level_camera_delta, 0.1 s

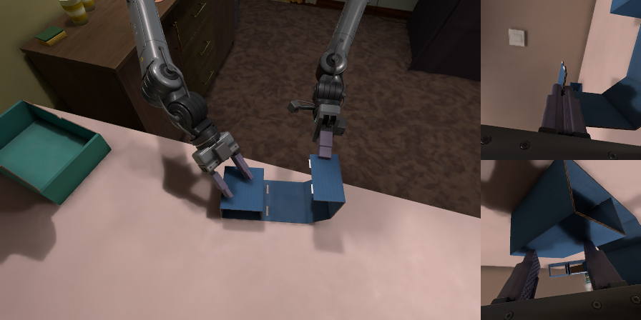R -10 554 283, 52 69 -51, 70 0 72, 60. L 194 493 324, -21 1 -98, 6 100 0, 3. Base. Camera 641, 0 84 54, 100 0 0

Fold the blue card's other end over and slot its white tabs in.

R499513507502500502500 L468506504499512470503 B500500500
